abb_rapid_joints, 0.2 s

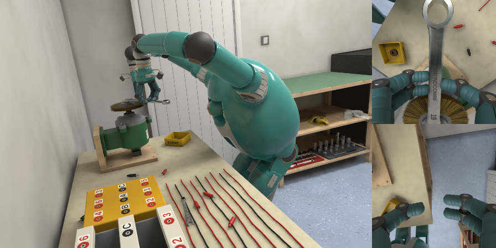R joints 151 85 -108 107 117 -90 142, 468 -269 1017, 0 -1 -100, -9 -100 1, 27, tips 0 -23 130, 12 22 131, -12 22 131. L joints 144 61 -88 99 -59 89 109, 471 81 1056, 2 -8 -100, 76 65 -4, 13, tips 0 17 129, 12 -13 130, -12 -13 130. Torso joints 379. Base. Camera 614 1166 1282, -25 -92 -29, -95 29 -12
T_ROB_R: MoveAbsJ [151.0,84.8,-107.6,106.7,117.3,-89.8,142.4], vmax, fine, tool0;
T_ROB_R: g_MoveTo 27.5;
T_ROB_R: Set_thumb [0.0,-22.8,129.6];
T_ROB_R: Set_index [11.5,21.9,130.9];
T_ROB_R: Set_middle [-11.5,21.7,131.0];
T_ROB_L: MoveAbsJ [144.4,61.1,-87.6,98.7,-58.8,89.0,108.8], vmax, fine, tool0;
T_ROB_L: g_MoveTo 13.4;
T_ROB_L: Set_thumb [0.0,17.1,129.3];
T_ROB_L: Set_index [11.5,-13.5,130.3];
T_ROB_L: Set_middle [-11.5,-13.3,130.4];
Set_torso [379.1];
Set_base [0.0,0.0,0.0];

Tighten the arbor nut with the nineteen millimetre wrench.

T_ROB_R: MoveAbsJ [150.7,84.7,-107.6,106.5,117.3,-89.7,142.3], vmax, fine, tool0;
T_ROB_R: g_MoveTo 27.8;
T_ROB_R: Set_thumb [0.0,-22.9,129.6];
T_ROB_R: Set_index [11.5,22.0,130.8];
T_ROB_R: Set_middle [-11.5,22.1,130.9];
T_ROB_L: MoveAbsJ [143.3,61.3,-87.7,96.1,-59.1,90.0,99.5], vmax, fine, tool0;
T_ROB_L: g_MoveTo 0.5;
T_ROB_L: Set_thumb [0.0,2.1,120.4];
T_ROB_L: Set_index [11.5,0.0,123.3];
T_ROB_L: Set_middle [-11.5,0.7,122.3];
Set_base [0.1,0.0,0.0];
